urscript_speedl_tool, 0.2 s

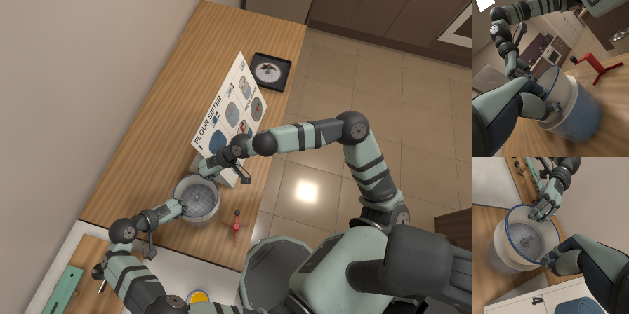R -42 795 288, -1 100 0, -98 -1 -18, 0, tips 10 40 102, 17 38 104, 3 39 103, -11 41 102. L -126 831 179, 28 94 18, -73 33 -60, 0, tips 13 -34 104, 17 -44 105, 6 -43 104, -10 -43 101. Base. Camera 957, 5 91 42, 100 -5 0

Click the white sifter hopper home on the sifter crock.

speedl(in_tool([0.004, -0.001, -0.087, 0.00, 0.00, 0.00]), a=5) # right
rq_move(255) # right
set_thumb([-0.020, -0.190, 0.101]) # right
set_index([0.010, 0.155, 0.056]) # right
set_middle([-0.009, 0.131, 0.038]) # right
set_ring([-0.005, 0.087, 0.014]) # right
speedl(in_tool([-0.002, -0.005, -0.016, 0.00, 0.00, 0.00]), a=5) # left
rq_move(255) # left
set_thumb([0.000, 0.000, 0.000]) # left
set_index([0.000, 0.000, 0.000]) # left
set_middle([0.002, -0.001, 0.002]) # left
set_ring([0.000, 0.000, 0.000]) # left
set_base([0.000, 0.000, 0.00])
